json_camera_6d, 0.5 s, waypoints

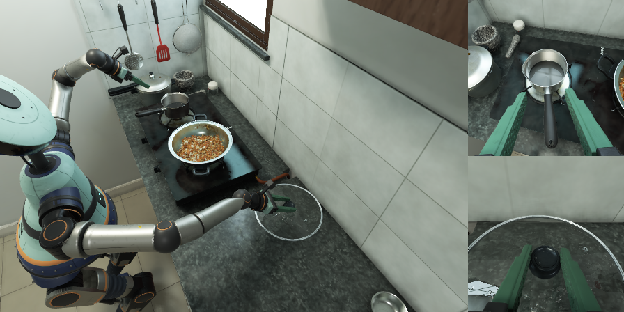R 213 185 1104, 82 17 55, 32 66 -68, 40. L -395 -314 1249, 47 19 86, 71 49 -50, 54. Camera 997, 0 -71 -71
{"right": {"position": [0.213, 0.185, 1.104], "rotation": [0.479, -0.730, -0.488, 0.319, 0.662, -0.678], "gripper": 0.040}, "left": {"position": [-0.395, -0.314, 1.249], "rotation": [0.518, -0.849, -0.102, 0.712, 0.494, -0.498], "gripper": 0.054}}

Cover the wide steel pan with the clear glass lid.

{"right": {"position": [0.212, 0.180, 1.097], "rotation": [0.478, -0.727, -0.492, 0.319, 0.666, -0.675], "gripper": 0.000}, "left": {"position": [-0.396, -0.315, 1.248], "rotation": [0.517, -0.850, -0.102, 0.712, 0.494, -0.499], "gripper": 0.054}}
